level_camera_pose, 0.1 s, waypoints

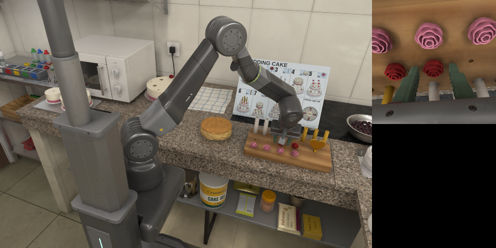R 406 693 935, 14 91 40, -94 0 35, 42. Base. Camera 743, 0 54 84, 100 1 0
R602673484514591540406500535042 B500500500

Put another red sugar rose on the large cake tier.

R601673484514591540406500535023 B501500500
